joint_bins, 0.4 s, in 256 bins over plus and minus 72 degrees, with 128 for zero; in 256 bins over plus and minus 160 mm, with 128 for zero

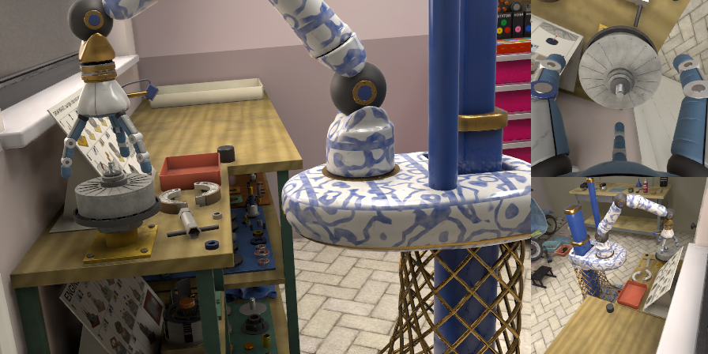R joints -2 28 17 88 -9 65 -63, 540 116 962, 0 -1 -100, 12 99 -1, 142, tips 0 -82 147, 71 41 146, -71 41 146. Torso joints 479. Camera 325 1209 1225, -5 -96 -28, -99 8 -7

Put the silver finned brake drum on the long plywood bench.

124 134 123 132 129 118 130 255 128 128 128 128 128 128 128 128 128 128
